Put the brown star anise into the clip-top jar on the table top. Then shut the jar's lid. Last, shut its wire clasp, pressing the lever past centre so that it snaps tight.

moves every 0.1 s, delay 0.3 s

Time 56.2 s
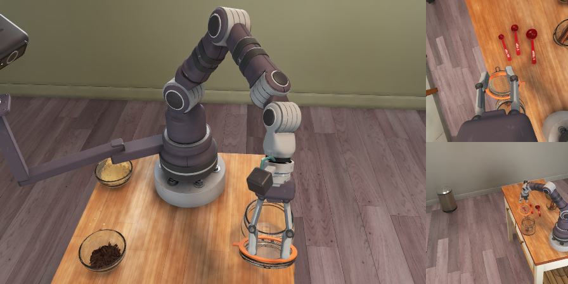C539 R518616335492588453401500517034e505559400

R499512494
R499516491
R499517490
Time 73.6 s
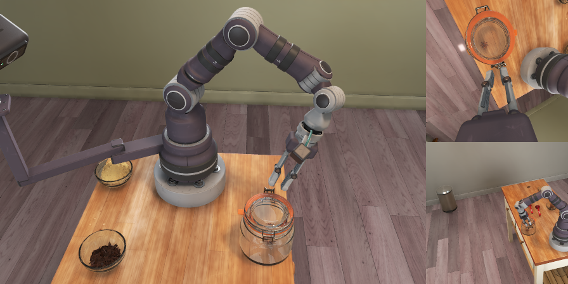C539 R530629382468595493406470517014e509560404

R494495498495499488500
R496497499
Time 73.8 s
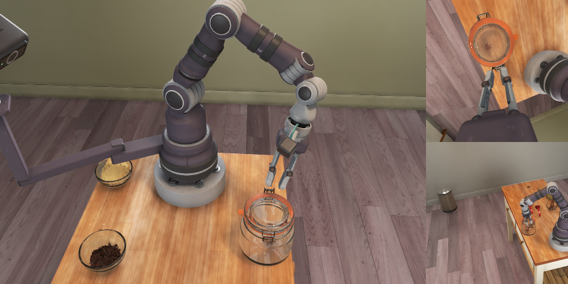C539 R528627381480597487403482517014e502556405

hold
hold
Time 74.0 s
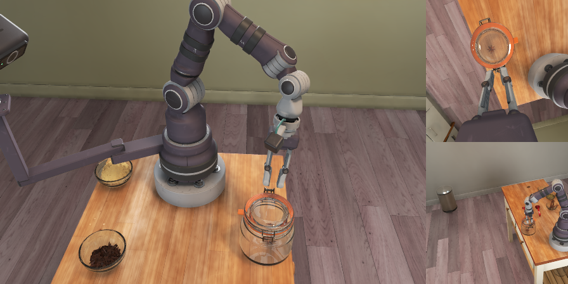C539 R526626381491598483402493516014e496553408

hold
hold
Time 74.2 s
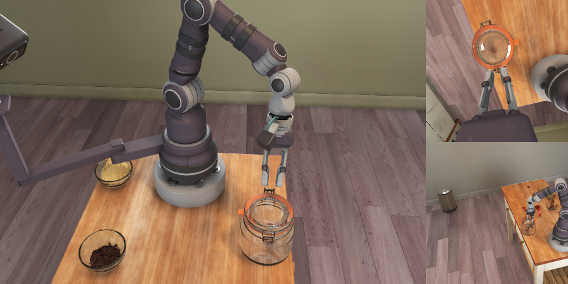C539 R525625381496598481401499516014e493552409

R500505502500499500494
R499509505500498500500
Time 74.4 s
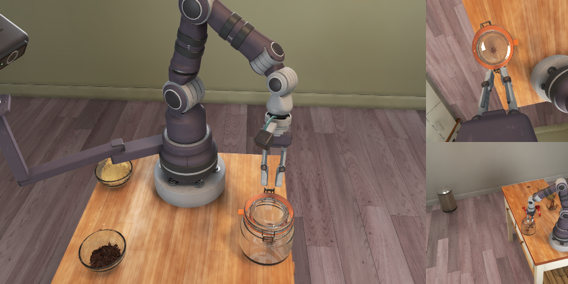C539 R525625380497598480401500516014e493552410

R499511504
R499510502
R500508500
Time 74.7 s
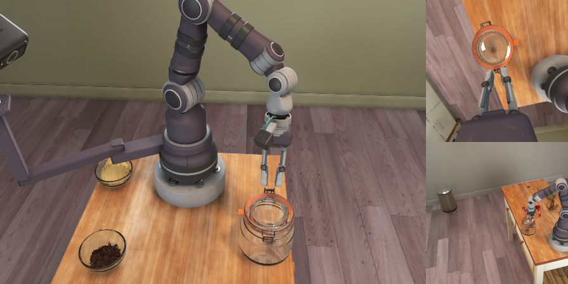C539 R525625381497598480401500516014e493552410

R500506498
R500505497
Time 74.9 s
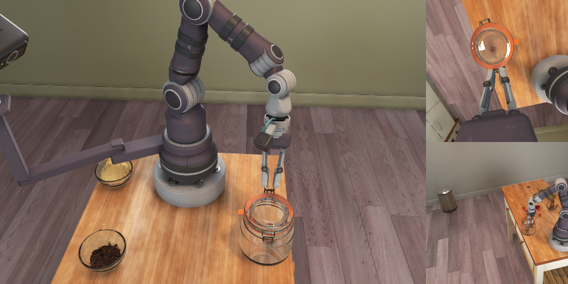C539 R525627381497598480401500514006e493552409

R500505497
hold
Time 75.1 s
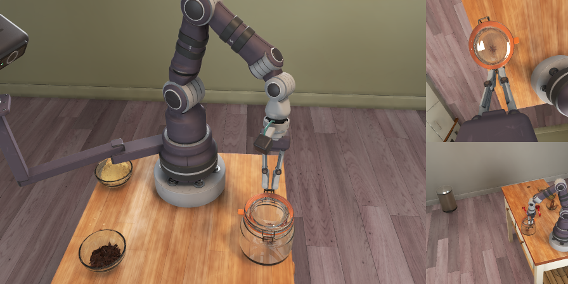C539 R525628381497598480401500514006e494552409

R500504497
R500499498
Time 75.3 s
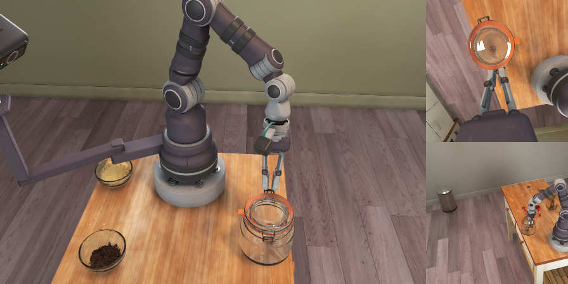C539 R525629381497598481401499514006e494552409

R500494499
R500490499
R500488499500501499500
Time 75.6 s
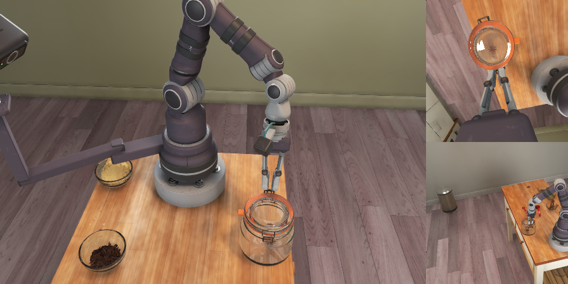C539 R525629381497598481401499514006e494553409

R500490499500502500500
R501494498
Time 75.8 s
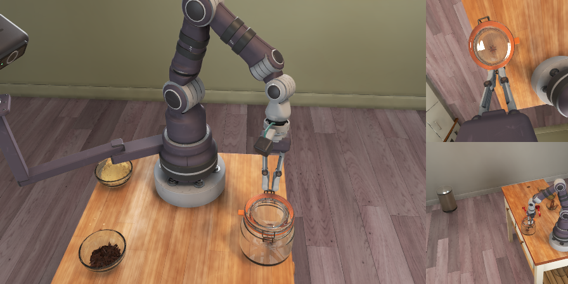C539 R525629381497598481401499514006e494552409

hold
hold
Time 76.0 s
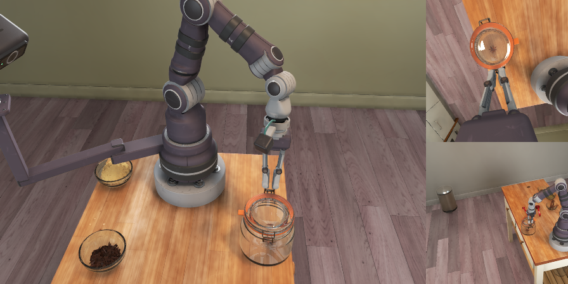C539 R525627381497598481401500514006e493552409

R500499500
hold
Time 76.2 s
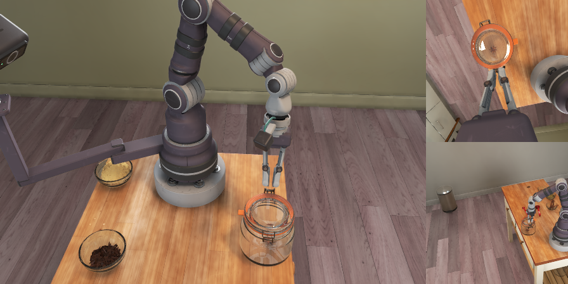C539 R525625381497598481401500515006e493552410

hold
hold
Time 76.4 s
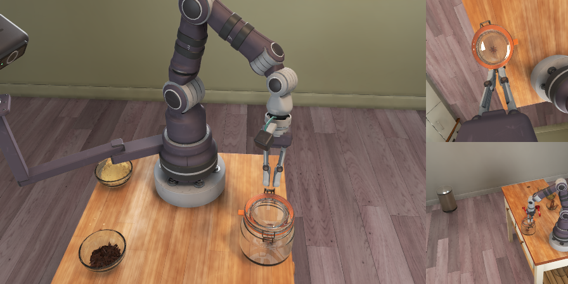C539 R525625380496598481401500516006e493552409

R499490501498500500540
R498478502497499500540
R496463503494498500540
R495453503493498501540
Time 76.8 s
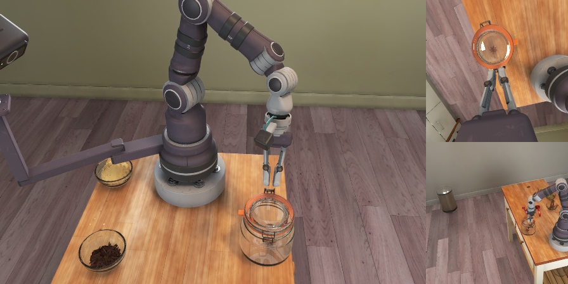C539 R525625380496598481401500516006e493552410

R495452503493498501540
R496457503494499501540
